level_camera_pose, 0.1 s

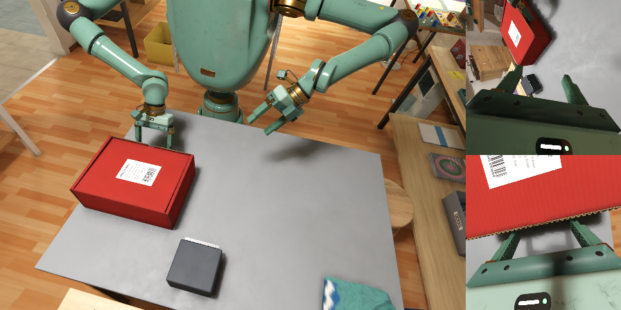R -230 693 570, -10 90 -42, -97 0 23, 100. L 114 534 536, -68 71 -20, 68 71 19, 79. Base. Camera 784, 5 79 62, 100 -6 0
R443673392490590458403500523100 L529634384432571480568571519079 B500500500

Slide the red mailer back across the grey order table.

R442673388
